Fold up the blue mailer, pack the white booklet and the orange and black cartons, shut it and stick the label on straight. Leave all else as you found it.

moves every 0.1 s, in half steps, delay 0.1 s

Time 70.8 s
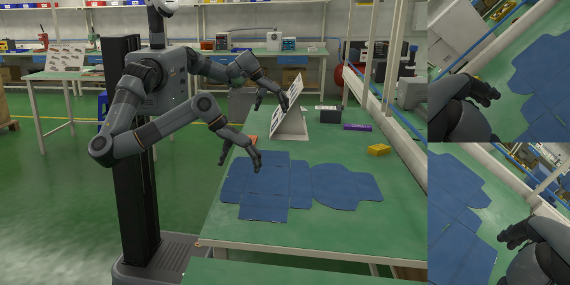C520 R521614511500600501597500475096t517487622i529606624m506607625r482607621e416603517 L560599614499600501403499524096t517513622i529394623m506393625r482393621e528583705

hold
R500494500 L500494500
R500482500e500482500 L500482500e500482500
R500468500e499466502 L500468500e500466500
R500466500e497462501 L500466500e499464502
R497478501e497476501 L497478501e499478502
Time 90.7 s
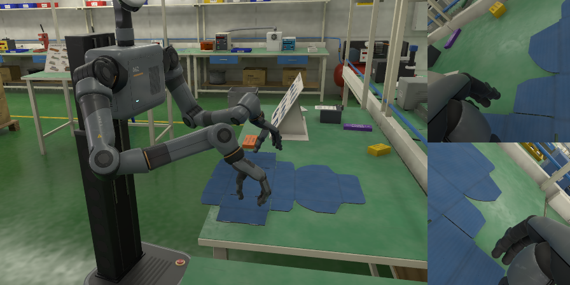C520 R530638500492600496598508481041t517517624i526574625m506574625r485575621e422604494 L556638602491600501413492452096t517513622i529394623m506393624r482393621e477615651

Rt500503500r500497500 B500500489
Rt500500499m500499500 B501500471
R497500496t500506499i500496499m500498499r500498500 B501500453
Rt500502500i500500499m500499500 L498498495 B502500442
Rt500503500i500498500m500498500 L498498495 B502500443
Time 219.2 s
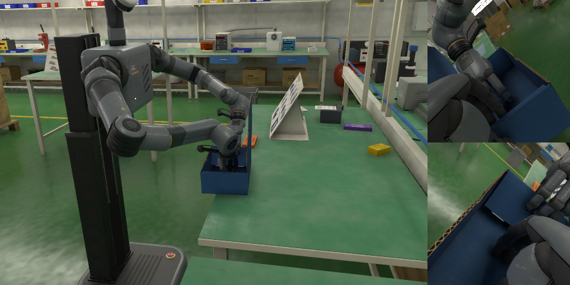C520 R511650563500600500516500599052t517513624i527581625m506581624r484581621e442581486 L518640597497598483518518597027t517474623i526431624m506430624r486434620e480575700

L502532496520500497500t501494499i500504500m500502500
Rt500504499 L501532498513500497500t501492498
L503532499507500499500t501491498i500505499m500503500
L501520498t501490498i500505499m500503500
L501510498i500506499
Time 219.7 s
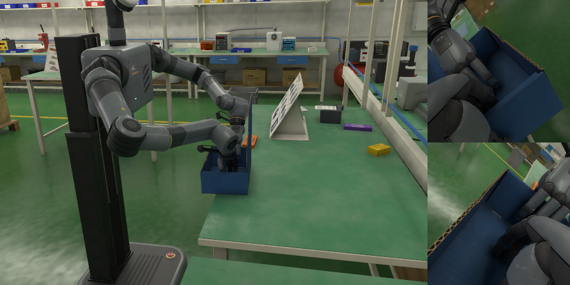C520 R511651563500600501516499599052t517512623i527581625m506581624r484581621e442581485 L518647597500600500518500598024t517472623i525432624m506432624r486433620e484576695

Lt501489498
Lt500492498i500504499m500501500
Lt501490498
Lt501485496i500507498m500502499r500501500
L502508501t501484495m500503499
L504508502t502482495i499509498m500504499
Rt500505500 L504506502t502482495r500501500
Ri500499499 L503506504t502482495i499510498
Rt500505501 L503506504t502481494i499511497m500505498r500502500
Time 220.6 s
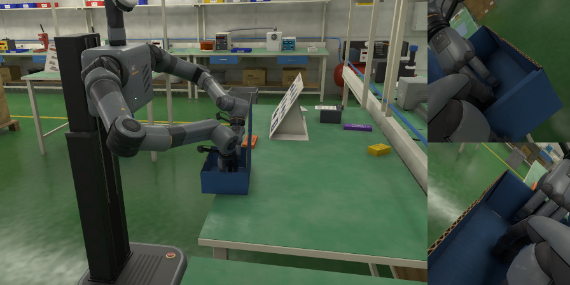C520 R511651563500600501516499599052t517512623i527581625m506581624r484581621e442581485 L518647597500600500518500598022t517471623i525433624m506433624r486434620e483576695

hold
Ri500501501 L503504504t502479493i499513496m500506498
Ri500501501 Lt502479493i499513496m500506498r500502500
Rt500504500 L504504505t502478492i499514496m500507498r500503499
L504502505t503477492
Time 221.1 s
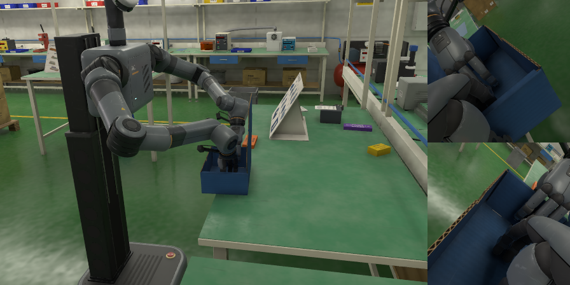C520 R511650563500600500516500599051t517513624i527581625m506581624r484581621e442581485 L518647597500600500518500598020t517470623i525433624m506433624r486434621e483576695

L504502506t503477492i499515496r500503499
Rt500503500 Lt503476491i499516495
hold
L504502505
Rt500502500
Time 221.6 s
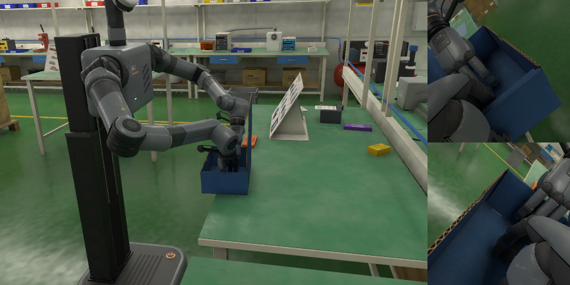C520 R511650563500600500516500599051t517513624i527581625m506581624r484581621e442581485 L518647598500600500519500598019t517468622i525433624m506433624r486435621e483576696

hold
hold
hold
Lt503478492i499516496m500508498r500503499
Rt499502499
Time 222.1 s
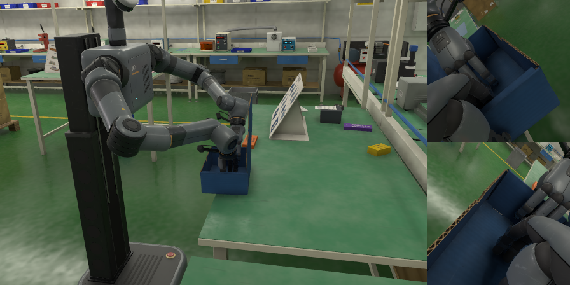C520 R511650563500600500516500599051t517513624i527581625m506581624r484581621e442581485 L518647598500600500518500598016t517467622i525434624m506434624r486436620e483576696

hold
R498514499
L503502499
hold
R498512499t499503501i500499500m500499500r500499500 Lt503477491i499516495m500508498
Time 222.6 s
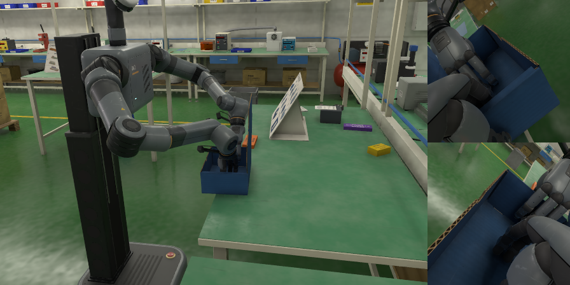C520 R511651563500600501516499599052t517512623i527580625m506581624r484581621e442581485 L518647598500600500518500598013t517466622i525437624m506437624r486437620e483576696

R499488497t500508501i500495500m500494500r500495500
R498452495502498501500t500511501m500493500
R503420495t501505500i500495500m500495500r500495500
R501412494t500504500i500495500m500495500r500495500
R499414493500498500500i500495500r500495500 Lt504476490i499514495m500507497
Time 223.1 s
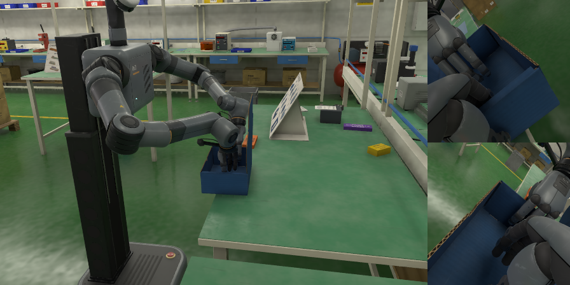C520 R511641562500600502516498599038t517521624i526576625m506574624r485576621e441577483 L519647598499600500518500598009t516465622i525439624m506439624r486438619e483576696

R499414493t500508498i500496499m500498499
R500440496t500500499i500499500m500499500r500499500
R501476498t500499500e504486497 Lt504480492i499514495m500506498
Rt500497501i500500501e503492499
Ri500499500 L500500500
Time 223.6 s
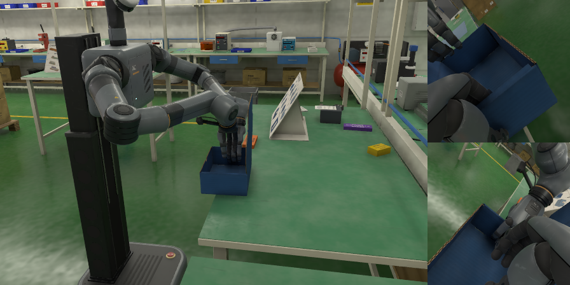C520 R511624560500600502515498599032t517523623i526571625m506571624r485571621e441569480 L519647598499600500518500598004t516461621i525441624m506440623r486438619e483575696

Rm500499500r500499500
R504492505505508496500t500505500i499494500m500495500r500495500 L507496499t504482493m500507498r500500501
R512480513512520490500 L520490497t504483494i499512496m500506498
R514472516516528486500t500505500i499495500m500495500r500495500 L535488493t504484494
R516472517517530484500t500504500i499494500m500495500r500495500 L550494490r500501500
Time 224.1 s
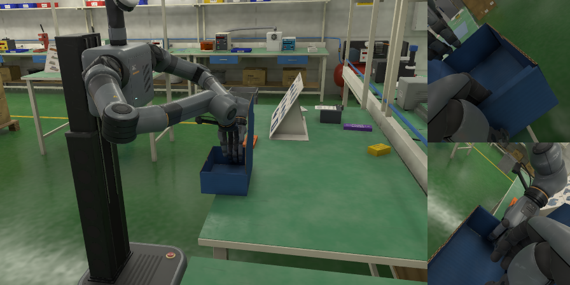C520 R513622562503600505522494597024t517526624i525567625m506567624r486568621e439569479 L521647598499600500518500598004t516462622i525441624m506441624r486438620e484575695

R516474517516530486500t500504500i499494500m500495500r500495500 L560498488t504484494i499510497
R515476519516528486500t500504500i499494500m500495500r500495500 L562500489r500502500
R510482525516528486500t500504500i499493499m500495500r500495500 L561500491t504484494
R504492531516530486500t500504500i499494500m500495500r500495500 L556500491
R501500537517530484500t500505500i499494500m500495500r500495500 L540506491
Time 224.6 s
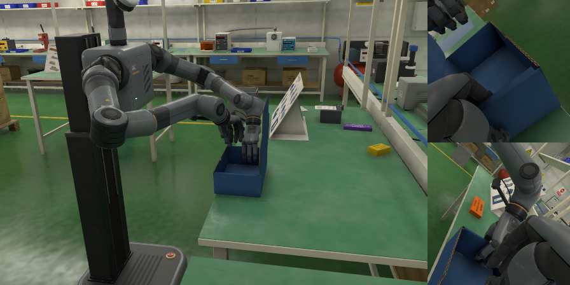C520 R517615568521596518547474584009t517532624i524557625m506559625r486560621e431575478 L537646595499600500519500598004t516462622i525442624m506440624r486439621e491577683

R501504538515528483500t500505500i500495500m500495500r500495500 L521512495e512498481
R501508538515528483500t500505500m500495500r500495500 L507512499e505498494
R501508541515530483500t500505500m500496500r500496500
R502508539516530486500t500505500
R503508538516530486500t500504499i500497499
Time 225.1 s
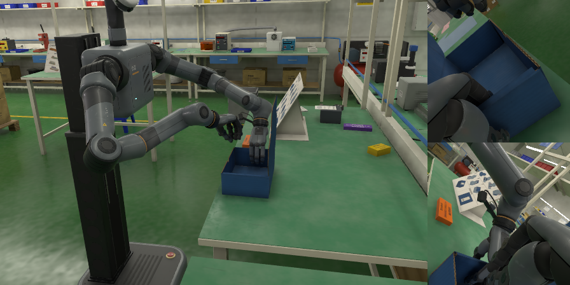C520 R518616578539589523562456565000t517538624i524552625m506552625r487553621e422596489 L542647594500600500519500598004t516462622i525442624m506441624r486439621e492577681

R502508539514530485500t501511496i499494497m500497498 Lt505485494m500505498r500502499
R501508541515530483500t501507497i500495498m500498499
R501508541515530483500t501503499i500498499
R502508539514530485500i500497499m500499500
R502506539514532485500e429520648
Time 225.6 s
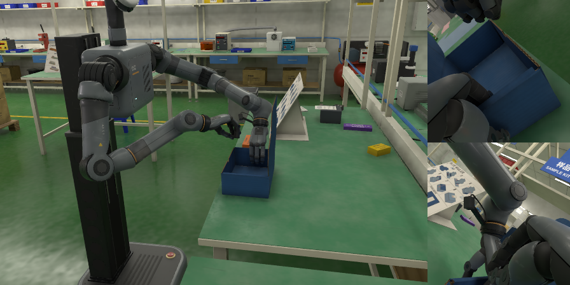C520 R519617588557579523569439538000t516541623i524552625m506551624r487552621e405618520 L542648593500600500519500598004t517462622i525442624m506441624r486439620e492577681

R502506539514530485500e432500650
R500504531510520489500e452490610
R500502513e480492548
R502500501e495498509
Re501502498
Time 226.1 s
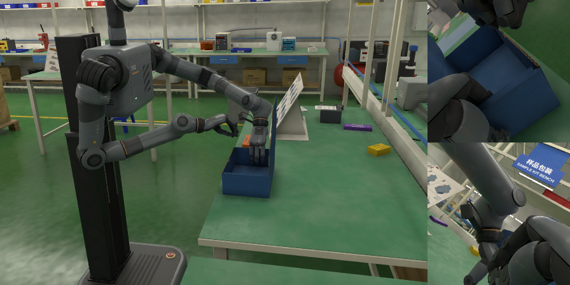C520 R520618597568571517569429517000t517540623i524552625m506551624r487552621e391619551 L542648594500600500519500598004t517462622i525442624m506441624r486439620e492576681

hold
hold
R509520500e503500499
R515540501e506502501 Lt504489496i500507497m500504498r499500500
R518546500501502498500e508502506 Lt504491497i500506497
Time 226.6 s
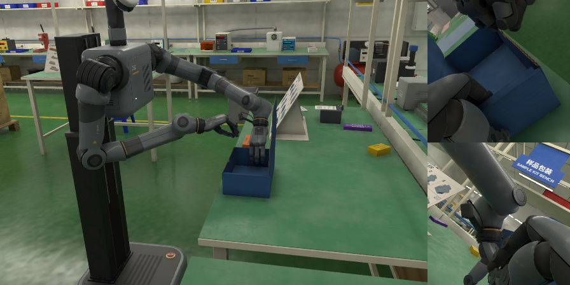C520 R521620596568571517569430517000t517540623i524552625m506551624r487552621e391619550 L542648594500600500519500598004t517462622i524442624m506441624r486439620e492577681

R516542499t500503499i500498499e506500510 Lt504493498i500504498m500503499
R509528500 Lt503494499r500499500
Lt503495499i500503499m500502499
hold
Rt501504499i500497499 Lt502495498m500501499
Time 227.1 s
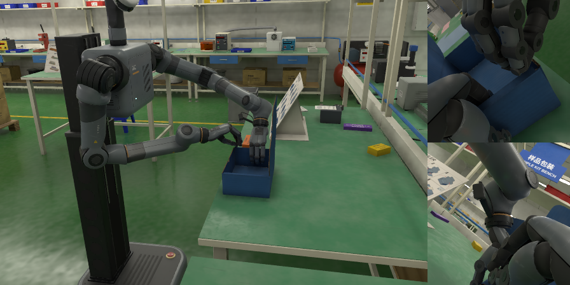C520 R524628597569570517568429516000t516541623i524552625m506551624r487552621e392619553 L542648594500600500519500598006t518463623i525442624m506441624r486438620e492577681

Lt501496499i500502500
R502502501
R500506500 Lm500502500
R501510498 Li500503499
R501510498
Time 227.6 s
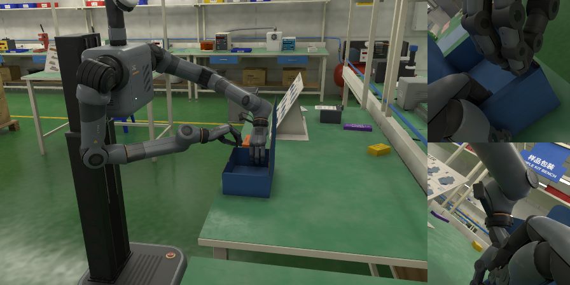C520 R524629596569570517568429516000t517541623i524552625m506551624r487552621e392619553 L542648594500600500518500598006t518463623i525441624m506440624r486438620e492577681

R500512500499500502500 Lt500496499
R500514500t501509496i499493497m500497498e501502498
R501518498t502518492i499487495m500494497e502502496
R503520499t504523488i499483492m500492496
R503520499t503520490i499484493e501498503
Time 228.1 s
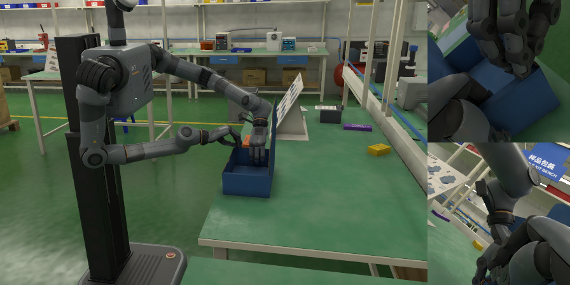C520 R523630596569570517568429517000t516546621i524553625m506551624r487552621e392619554 L542648594500600500518500598006t517464623i525441624m506440624r486438620e492577681

R504522497t502511494i499489495m500495497e502500501
R504524497t501502499i499493498m500497499e500500504
R504528497t501505496i499490496m500495498
R505530498t502513491i499484493m500492496
R505534498498500504500t502514491i499483492e500498509
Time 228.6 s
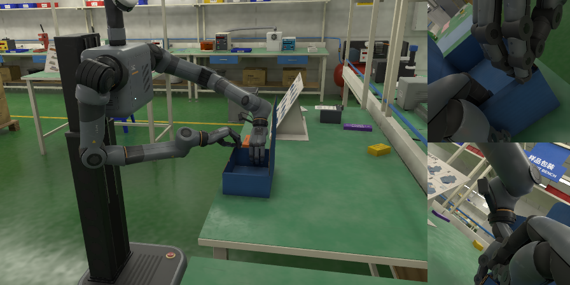C520 R523632596570570517568428516000t516550619i524555626m506553625r487552621e392619554 L542648594500600500518500598006t517464623i525441624m506440624r486438620e492577681

R505534498t502512492i499484493e502500505
Rt502511494i498482493m500491496r500497500e499500511
Rt501507498i498481494m500492497r500496500
hold
R506526496i498479492m500491496
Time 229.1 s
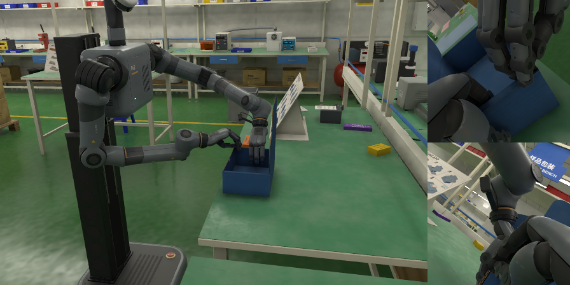C520 R523633597570569518567428517000t517554616i524557627m506553626r487549621e392619554 L541648594500600500518500598006t517464623i525441624m506440624r486438620e492577681

Rt502507498
R507522495 Lt501496499
R496494487t501497501i499487496m500499498r499506501 Lt500499500i500501500m500501500
R481462479496500507500t499476506i501508501m500512500r499517502e520508391 Lt500501500i500499500m500499500
R483444467495496513500t498467505i502523499m500526499r498526501e544500365 Li500499500r500498500
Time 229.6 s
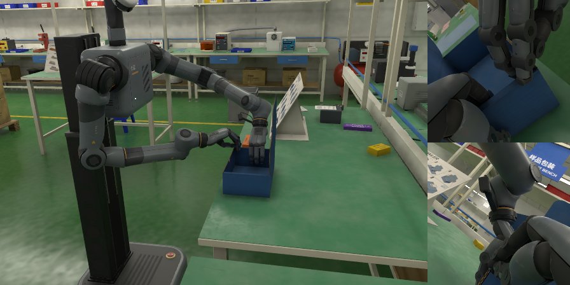C520 R522632596569570517568429517000t517552618i524557627m506553626r487549621e392620549 L541648594500600500518500598006t517464623i525441624m506440624r486438620e492577681

R491450453494494521500t498464504i502522499m500522500r498526499e566488363 Lt500502500i500498500m500498500r500497500
R501462445490492529500t501477501i501515498r498516498e576474373 L500494500t500503500i500497500m500497500r500497500
R510468440488490532500i501507498m500507499r499509499e582462385 L500488500t500506500i500495500m500495500r500495500
R514470438488488532500m500505500e580454397 L498460499500502500500t500511500i501489500m500490500r499490500
R512470437488490532500t500499500r500502500e573448409 L495430497500504500500t500516500i501485500m500487500r499486501
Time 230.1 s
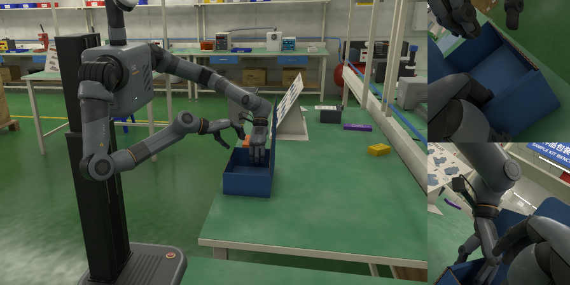C520 R521620581549586515581448527049t517513623i526579625m506579624r484580621e413613509 L542646594499600500518500598017t517469623i525436624m506435624r486433620e493575682

R511468438488490532500i500501500e567440422 L494404495501506498500t500516500i501485500m500486500r499485501
R511470438491488531500 L493396496501506498500m500490500r499491500
R507476438491484527500 L496428500500504500500r500497500
R501484440492478520500 L498474499
R499494441494472512500
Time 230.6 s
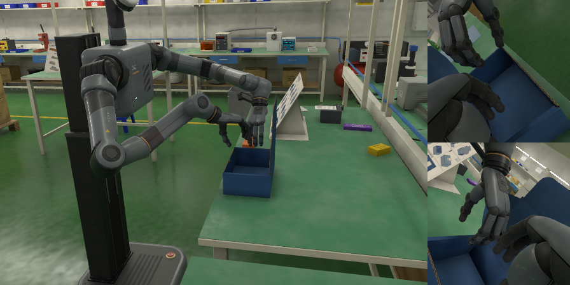C520 R522613564523597510587475543052t517512623i527581625m506581625r484581621e425595489 L540625593501600500523499597050t516486623i527420624m506419624r484418621e494567685

R494498441496468507500
R492498442497466505500
R492498442497466505500
R493500443497466505500
R493502443496466507500
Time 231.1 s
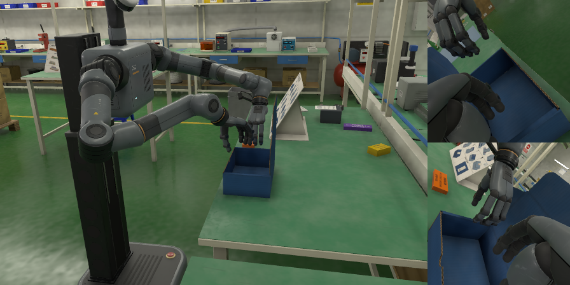C520 R520613549515598511573481566052t517512623i527581625m506581625r484581621e422580479 L540625593500600500523499597051t516487623i527420624m506419624r484419621e494567685

R493500443496466507500e502470487 L500500500
R492498444497466505500
R493498465498476504500
R497500487
R498502499
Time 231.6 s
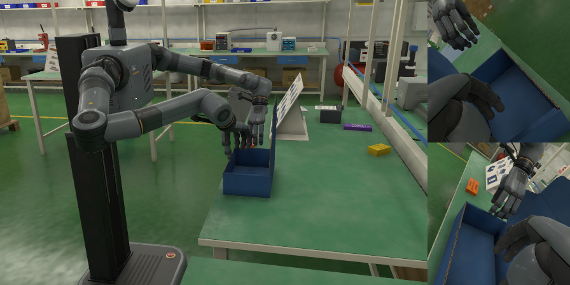C520 R518612535507599512552486584052t517512623i527581625m506581625r484581621e422572475 L541625593500600500523499597051t516487623i527420624m506419624r484419621e494567685

hold
hold
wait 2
L499500502
hold
hold
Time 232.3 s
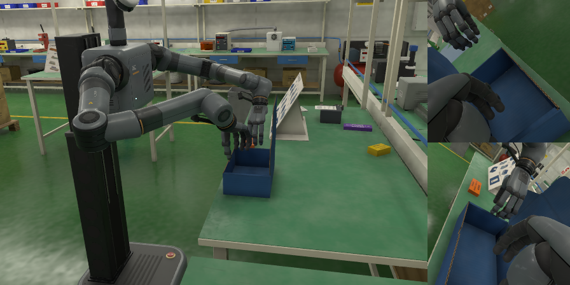C520 R518613535507599512551487585052t517512623i527581625m506581625r484581621e422572475 L540625593500600500523499597051t516487623i527420624m506419624r484419621e494567685

hold
R485458512505504496500 L501480516500484500500t500504500i500496500m500496500r500496500
R469414525511510492500 L503460533498468499500t500510500i501490500m500490500r499491500
R460396529514510489500 L500452543496462498500t500515500i501486500m500485500r499486500
R459396531514510489500 L499454542496462498500t500515500i501488500m500486500r499487500
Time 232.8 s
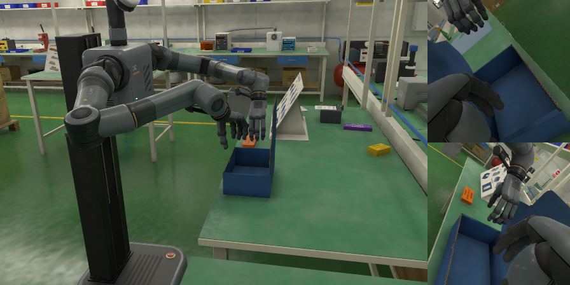C520 R515601538511598516554480581052t517512623i527581625m506581625r484581621e418569474 L541620598501600500507500600064t516493623i527413625m506413625r484412621e492565690

R463400528514510491500 L504454540498462499500i501491500m500491500r499491500
R467402526514510491500 L505456539498462499500
R466400527514510491500 L506456537498462499500
R466406527514510491500 L502456539498462499500
R477442518e483492498 L504454540496462498500
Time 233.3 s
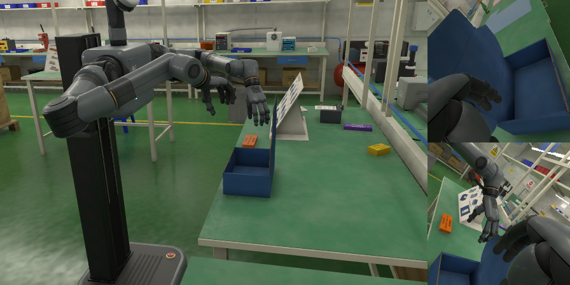C520 R505573546523594526559465572052t517512623i527581625m506581625r484581621e408561471 L543607608503600498471502596088t516506623i528401625m506401625r483401621e483557703

R493480505503502499500 L505454539496462498500
L505458539498464499500
L505458539498462499500
L503456538498462499500
L502454539498462499500
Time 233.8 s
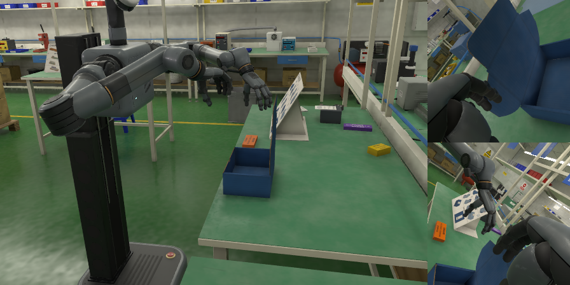C520 R504568547525593528560463570052t517512623i527581625m506581625r484581621e406560471 L544594620506600498436506577088t516506623i528401625m506401625r483401621e472546713

L502454539498462499500
L505456539498462499500
L505456539498462499500
L505456539498462499500
L505454539496462498500
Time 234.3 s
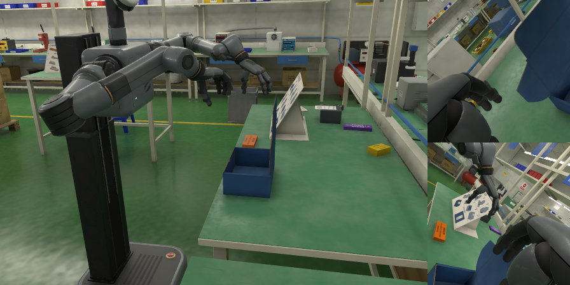C520 R503568547524593528560463570052t517512623i527581625m506581625r484581621e406560471 L546581631508600498413508549088t516506623i528401625m506401625r483401621e464537716

L503454538496462498500
L504454540498462499500
L504456540498462499500
L505456539498462499500
L504458536498464499500
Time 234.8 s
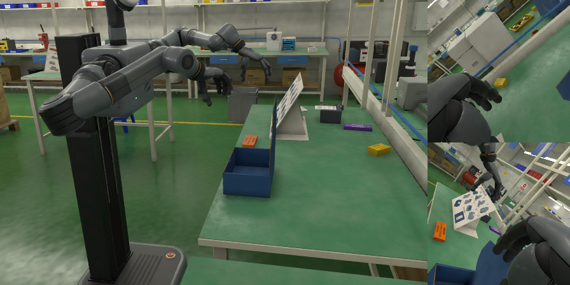C520 R503568547525593528560463570052t517512623i527581625m506581625r484581621e406560471 L547569642510599499402510514088t516506623i528401625m506401625r483401621e460531717

L502474521500478500500
hold
L500500500500500500500
hold
L500500500
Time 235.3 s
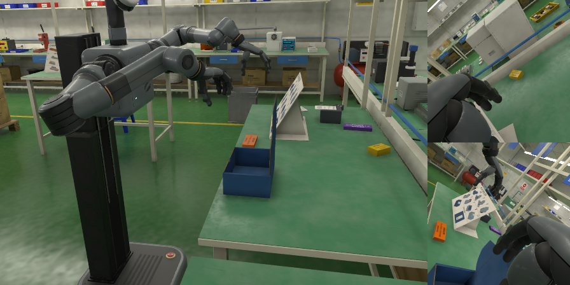C520 R503568547525593528560463570052t517512623i527581625m506581625r484581621e406560471 L547565645510599499401510505088t516506623i528401625m506401625r483401621e459530717

hold
Re489466495
Re480428494 Le499494497
Re479416498 Le499490497
Re480416503
Re483426507
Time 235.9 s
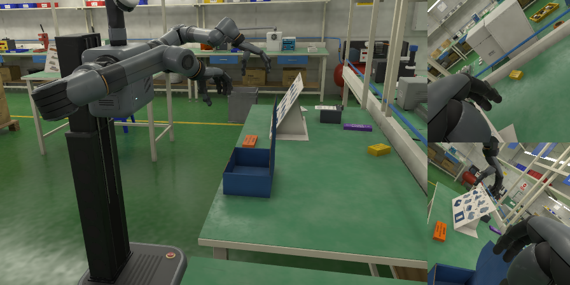C520 R503568547525593528560463570052t517512623i527581625m506581625r484581621e403548471 L548565645511599499401511505088t516506623i528401625m506401625r483401621e459529717

Re488436510
Re493448510
Re493456510
hold
R499500502
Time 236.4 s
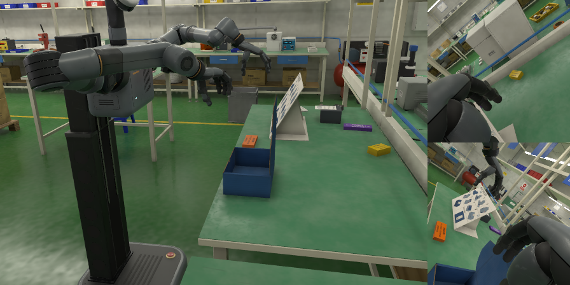C520 R503568547525593528560463570052t517512623i527581625m506581625r484581621e400530473 L547566645510599499401510505088t516506623i528401625m506401625r483401621e459529717

hold
hold
hold
B500500503
B501500508
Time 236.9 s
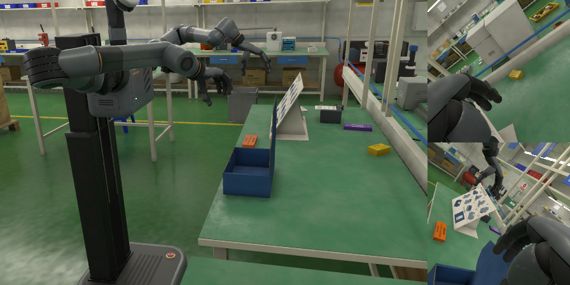C520 R504568548525593528560463570052t517512623i527581625m506581625r484581621e401530474 L547565645510599499401510505088t516506623i528401625m506401625r483401621e459529717

B502500516
B503500523
L501500503 B503500530
B504500536
R499500502 L499500502 B504500541
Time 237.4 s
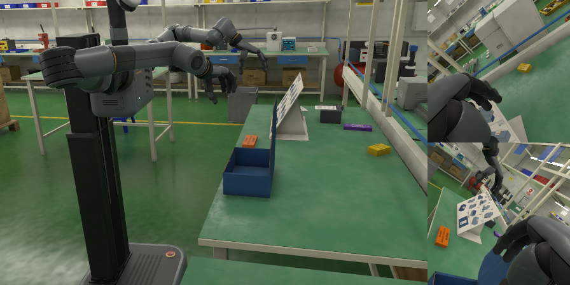C520 R510568557522593530554463576052t517512623i527581625m506581625r484581621e414530474 L544565658510599500401510496088t516506623i528401625m506401625r483401621e449529721

B505500547
L499500502 B506500552
B507500558
R501500503 B507500562
R501500503 B507501567
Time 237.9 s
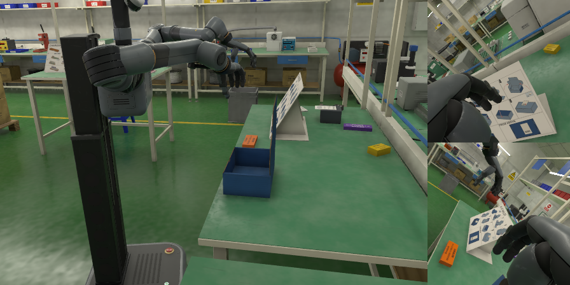C520 R519568577516593534539463584052t517512623i527581625m506581625r484581621e436530477 L535565682510599502403510478088t516506623i528401625m506401625r483401621e432529727

B508501571
L497500501 B508501575
B509501577
B509501580
B509501583
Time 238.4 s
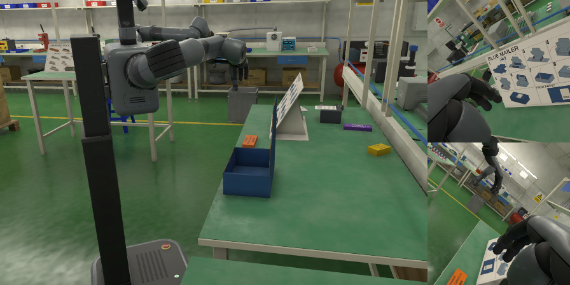C520 R526568613505593537512463592052t517512623i527581625m506581625r484581621e480530495 L508565719509599505414510450088t516506623i528401625m506401625r483401621e395529730

R499500502500498500500 L499500502 B509501584
B509501585
B510501585
B510501585
B509501584
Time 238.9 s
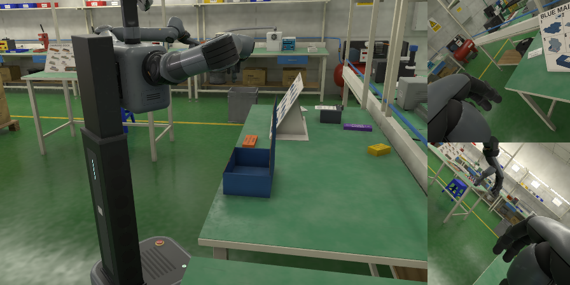C520 R520568652493593537481463591052t517512623i527581625m506581625r484581621e515529526 L471565747507599508435510425088t516506623i528401625m506401625r483401621e359529721

B509501582
B509501580
B509501578
B508501575
B508501571
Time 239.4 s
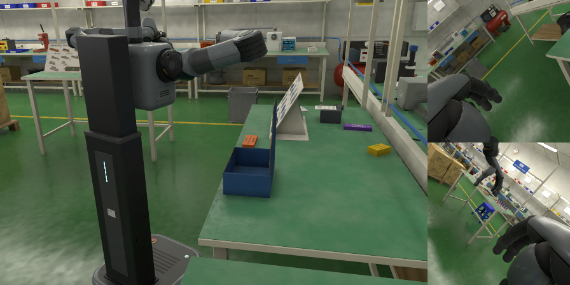C520 R505568685482593533455463581052t517512623i527581625m506581625r484581621e537529563 L429566761504599509460510409088t516506623i528401625m506401625r483401621e330529703

B507501567
B507501563
L501500498 B506501559
R501500498 B506501554
B505501548
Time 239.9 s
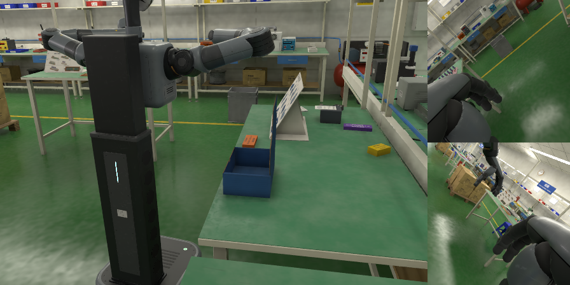C520 R488568705476593528439463570052t517512623i527581625m506581625r484581621e545529589 L398566762502599510481510402088t516506623i528401625m506401625r483401621e315529687

B505501542
L503498499 B504501536
R501498498 B503501530
R503498499500502500500 B502501523
B502501517
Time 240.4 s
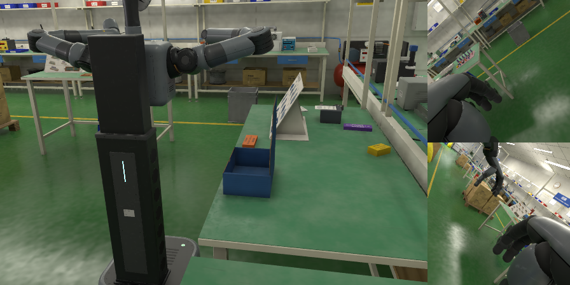C520 R475568716472593524430463560052t517512623i527581625m506581625r484581621e548530611 L378565760501599510494510401088t516506623i528401625m506401625r483401621e306529673

L503500499 B501501511
hold
B502501496
R501500498 B506501488
B510501478
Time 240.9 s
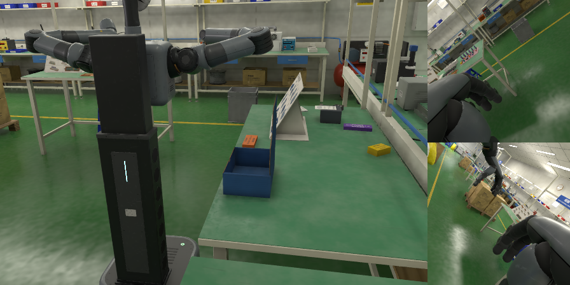C520 R473568718472593524429463559052t517512623i527581625m506581625r484581621e548530616 L375565760501599511497511401088t516506623i528401625m506401625r483401621e304529670

R503502504 L502502505 B515500468
R504502502 L504502505 B519500459
R504502502 B522500451
B526499443
R503500499 B529499435
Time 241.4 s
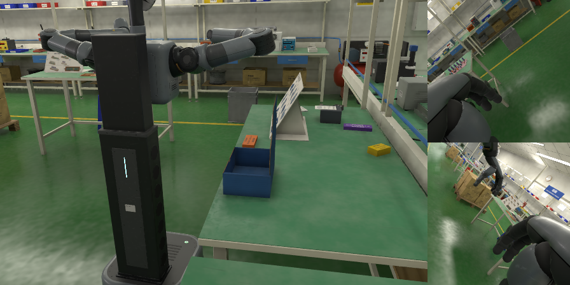C520 R489568720475593528437463568052t517512623i527581625m506581625r484581621e550531609 L397566776502599510483511402088t516506623i528401625m506401625r483401621e315530697

L502500501 B532498428
L504500502 B535497424
B538497419
L504500500 B540496417
B541496414
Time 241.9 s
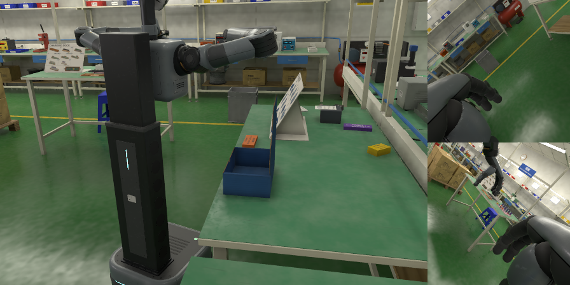C520 R516568718482593533455463581052t517512623i527581625m506581625r484581621e550531598 L439566793504599509461510408088t516506623i528401625m506401625r483401621e338530731

B542495413
B544495412
B544495413
B544495415
R501500498 B544495416
